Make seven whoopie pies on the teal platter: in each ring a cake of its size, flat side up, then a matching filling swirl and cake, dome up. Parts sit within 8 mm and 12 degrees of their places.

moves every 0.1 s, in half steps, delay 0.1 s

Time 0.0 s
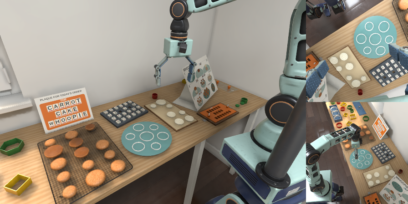C530 R524580425501600499406500465138e599487385

hold
B500501501
B500504502
B500508504
B501513507
B501517509
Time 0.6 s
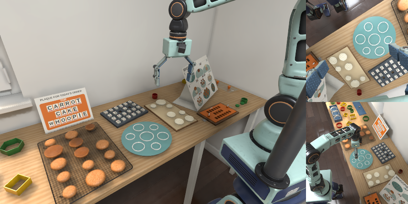C530 R522580423501600499407500464138e597487384

B501521511
B500524513
B500527515
B501530516
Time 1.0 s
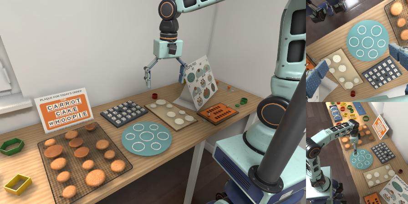C530 R512580418501600499408500461138e588487381

B501532517
B501535518
B500536520
B500537520
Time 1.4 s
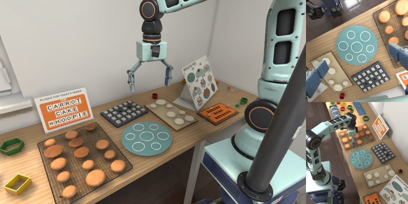C530 R496580408501600499410500457138e575487375

B501538520
B501538520
B501538521
B501537520
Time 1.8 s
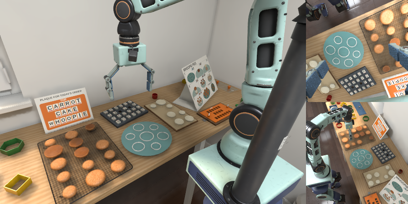C530 R478580394501600500413501451138e559487366

B501536519
B500535519
B500533518
B501530516
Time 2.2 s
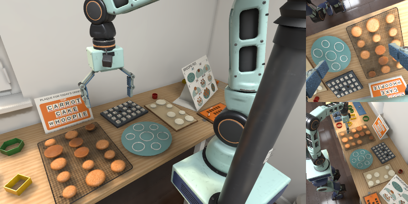C530 R462580381501600500416501446138e544487358

B501527514
B501524513
B500521511
B500517509
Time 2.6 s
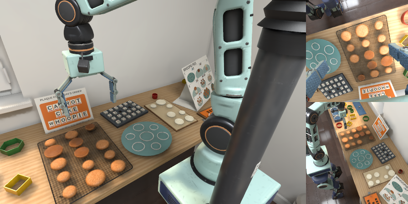C530 R450580370501600500418501442138e533487350

B500512507
B501508505
B501505503
hold
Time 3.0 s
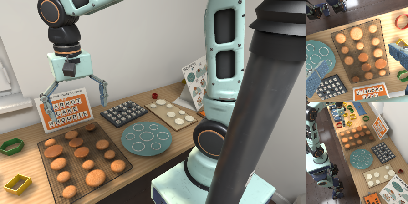C530 R445580364501600500420501441138e528487347

hold
hold
R500488500
R498474501
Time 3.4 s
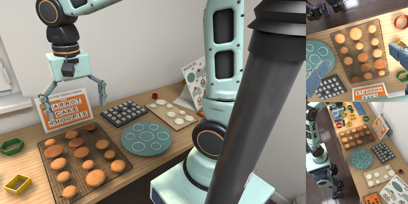C530 R444580364501600500420501440138e527487346

R489456506500496500500
R475448514500492500497
R451456529500486500500
R430470542500480500483
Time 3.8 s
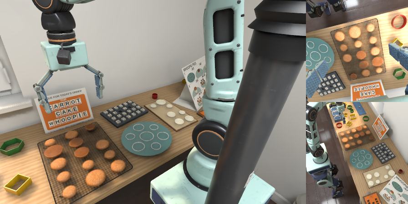C530 R442572365501600500421500438137e527487347

R417482548500478500500
R414488552500476500472
R414496552501476502500
R416510551501476502481
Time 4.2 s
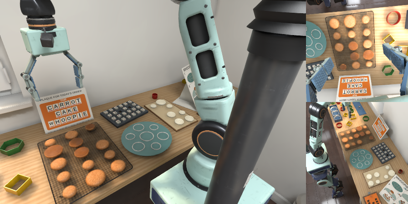C530 R425567375501600500432500426114e511493357

R424532544501478502500
R434554536501482502500
R447576530503486501500
R456592525503488501500
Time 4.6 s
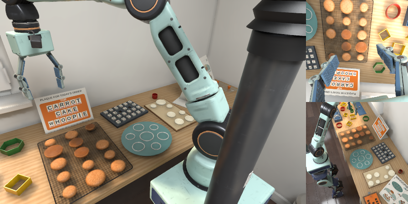C530 R409573384501600499445500417095e495504366

R465600520501490504500
R472602518501492504500
R476602516501494502500
R475606514501494502500
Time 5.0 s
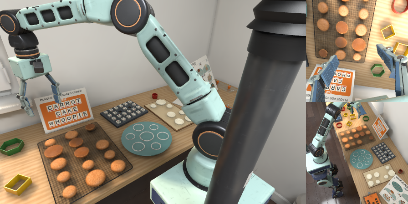C530 R401593389500600500452500412095e487512370

R477604514501494502500
R480606511501494502500
R482604510501494502500
R482604510
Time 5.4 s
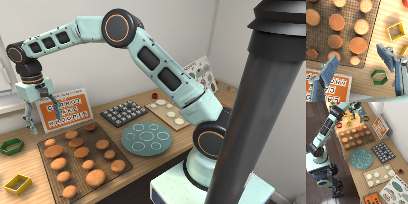C530 R396616392500600500456500410095e479522374

R482602510501496502500
R482592510501496502500
R487572506501496502500
R493548504
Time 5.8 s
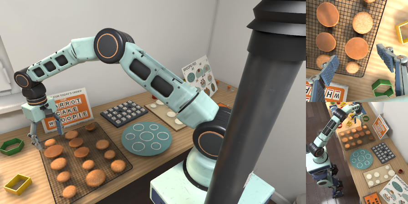C530 R393638394500600500459500409095e473533377

R497520503
R501504502500500500500
R500500500
hold
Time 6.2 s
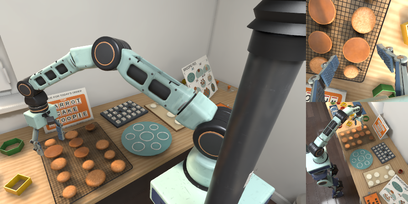C530 R392645394500600500460500408095e471537377

hold
R501504502
R499508504
R499510504
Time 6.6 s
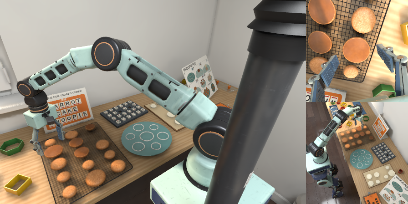C530 R392645394500600500460500408095e471538377

R499510503
R500510500e501506508
R500510500
R500510500
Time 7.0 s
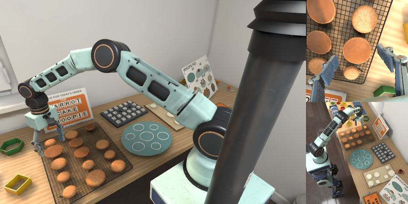C530 R392647395500600500460500408095e470539378

R500510500
R500512500
R500512500
R500510500
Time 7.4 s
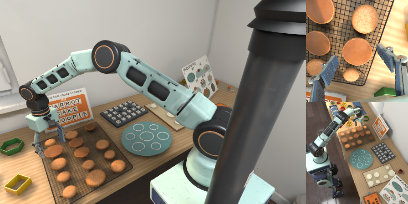C530 R392649395500600500460500408095e470541379

R500510500
R500510500
R497510499
R497510499
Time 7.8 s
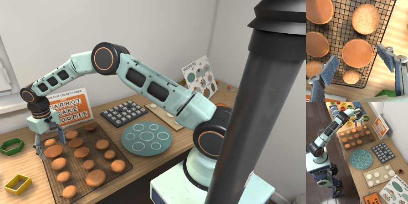C530 R392652395500600500460500408095e469542379

R500512500
R501512502
R500512500
R500510500
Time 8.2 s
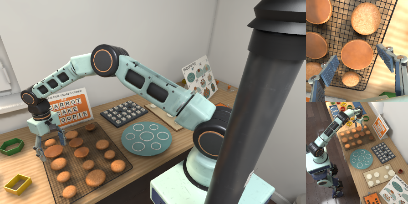C530 R392654395500600500460500408095e469543379

R500510500
R500510500
R500510500
R500500500500500500497
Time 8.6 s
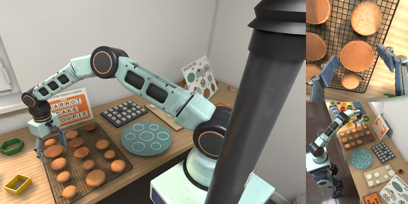C530 R392656395500600500460500408095e468544379

hold
hold
hold
hold
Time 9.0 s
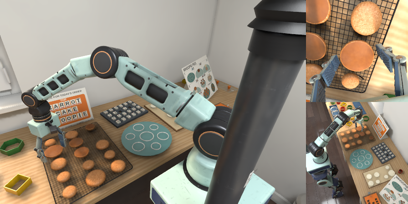C530 R392656395500600500460500408092e468544379

hold
R500494500
R500486500500500500490
R500486500500500500471
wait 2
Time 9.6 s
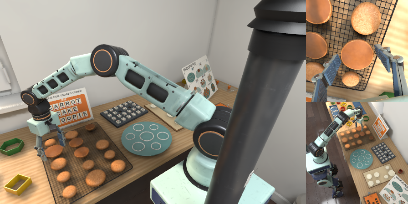C530 R392654395500600500460500408081e469543379

hold
hold
hold
hold
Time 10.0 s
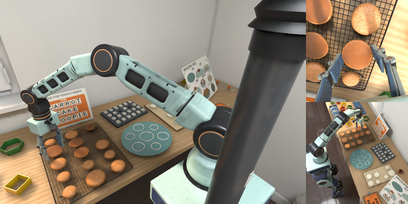C530 R392653395500600500460500408068e469543379

R498504501500500500493
hold
hold
R499504498500500500506
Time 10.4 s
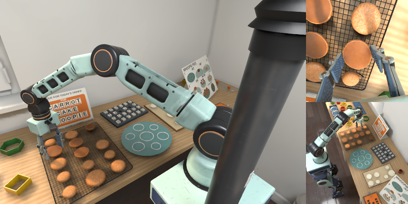C530 R392653395500600500460500408065e469543379

R499504498500500500508
hold
hold
R500490500
R502476499
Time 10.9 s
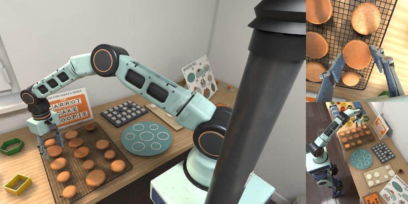C530 R392653395500600500460500408064e469543379

R514458504500502500500
R533450510500506500500
R559458520500512500500
R583474528500516500500
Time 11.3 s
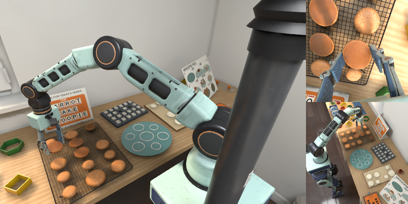C530 R395646396500600500458500409064e473535379

R596484529499518498500
R599486531499518498500
R601490532497520499500
R601492532497520499500
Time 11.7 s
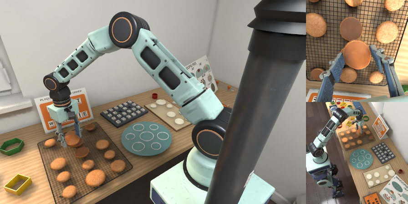C530 R414641402499600501447500415064e485521381

R602494534499518498500
R602494534499518498500
R601498532499520498500
R603500531499520498500
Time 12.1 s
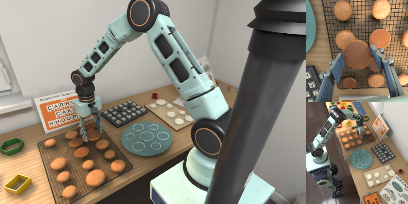C530 R436639409499600500435499424064e498511383

R599504531499518498500
R599506533499518498500
R602510534499520498500e548484512
R602514534499520498500
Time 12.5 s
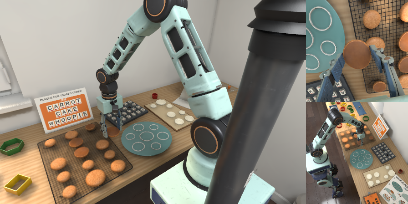C530 R458640417499600500425499434064e508505384

R601518532499520498500
R599522531500518500500
R597524531502518499500
R592526529502518499500
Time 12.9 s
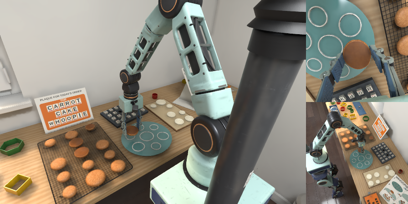C530 R479644424499600500416499446064e518503387

R571520523499514498500
R545512515499508498500
R521506508
hold
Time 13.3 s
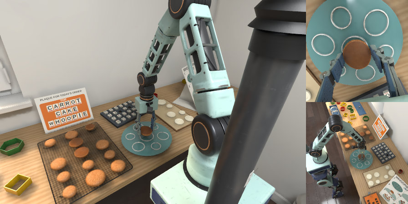C530 R495648429499600500411499455064e524503390

hold
hold
R500508500
R499516498
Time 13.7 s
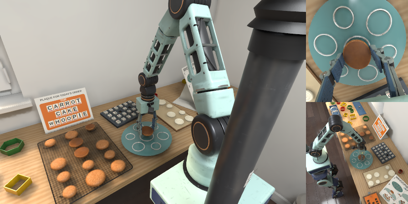C530 R496648429500600500411500455064e524503390

R497524499
R497528499
R500522500
R500510500
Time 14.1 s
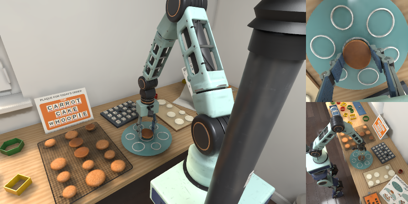C530 R495653429500600500411500455064e522506393

hold
hold
R500502500500500500520
hold
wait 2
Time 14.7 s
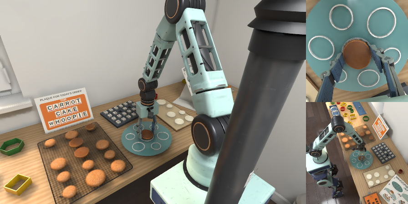C530 R495654429500600500411500455064e521507394

hold
hold
hold
hold
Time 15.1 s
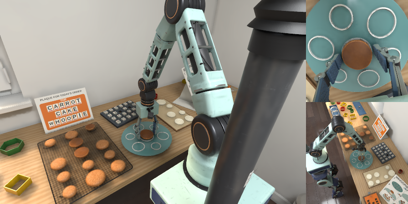C530 R495655429500600500411500455084e521507394

R500492500
R500480500
R503464508500502500500
R506450523503506501500
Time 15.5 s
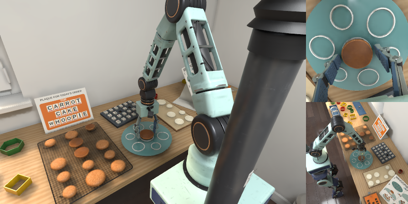C530 R495653429500600500411500455084e522506393

R512452551504510501500
R522464579506512500500
R525478601507516502500
R527484607508518504500
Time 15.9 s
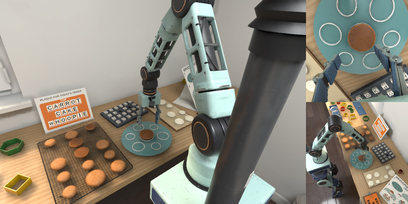C530 R498643439500600503408501461084e526503390

R527486609509518503500
R527490607511518501500
R527494609511518501503
R527498607511518501500
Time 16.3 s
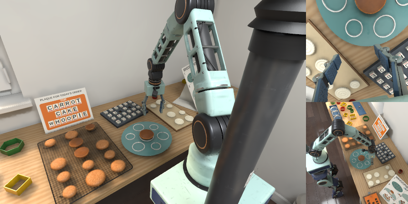C530 R504640463499600509403501474084e529508398

R527502609511518503500e510542543
R527504609511518503500e511548547
R527510609511518503500
R525516608511518503500
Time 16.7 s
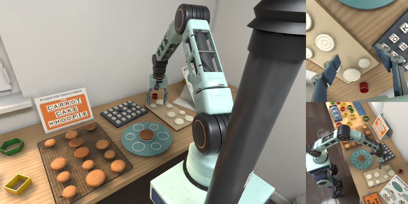C530 R509641486499599516401501487087e530518408

R527520607511518501500
R526522603511518501500
R521520588511514501500
R514516561509510501500
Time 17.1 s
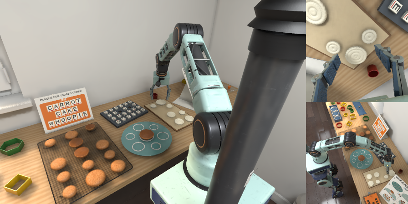C530 R515645509501598522400501501087e530533418

R507510535
hold
hold
hold
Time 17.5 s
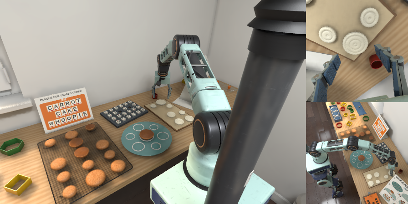C530 R517647518501597525400500506087e530541422

R500500500
R500502500
R501506502500502500500
R500510500
